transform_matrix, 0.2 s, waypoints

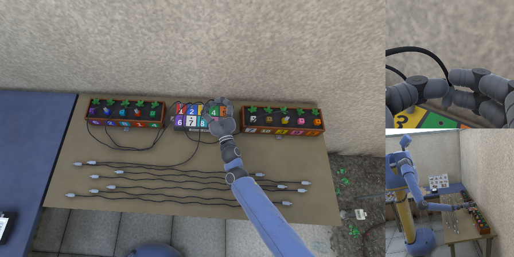R 921 -356 117, 97 22 -4, 22 -96 15, 1, tips 0 -13 158, 15 7 158, -15 13 161. Base. Camera 423 -278 927, 40 2 -91, 2 -100 -1
matrix: 0.005 0.225 0.974 0.921 0.159 -0.962 0.221 -0.356 0.987 0.154 -0.041 0.117; gripper: 0.001; thumb: 0.000 -0.013 0.158; index: 0.015 0.007 0.158; middle: -0.015 0.013 0.161
base: 0.000 0.000 0.000

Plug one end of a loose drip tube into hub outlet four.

matrix: 0.009 0.220 0.976 0.923 0.162 -0.963 0.215 -0.357 0.987 0.156 -0.045 0.103; gripper: 0.000; thumb: 0.000 -0.006 0.155; index: 0.015 0.005 0.157; middle: -0.015 0.004 0.157
